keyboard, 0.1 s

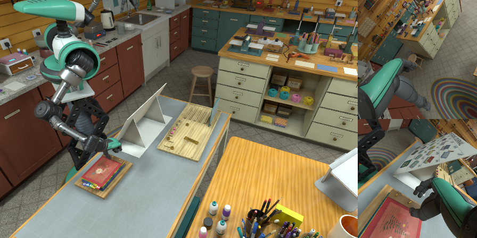R -334 883 839, 2 100 9, 44 -9 90, 35, tips 15 21 125, 24 71 126, 6 71 125, -10 40 66, -21 39 59. L -343 393 1748, 0 100 0, -83 0 -56, 96, tips 15 12 123, 21 -106 124, 4 -106 125, -13 -107 122, -28 -104 102. Base. Camera 977, 1 61 79, 100 -1 0

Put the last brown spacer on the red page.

R> d12 r19 s5 i3 e2 j1 x12 index 0 -3 0
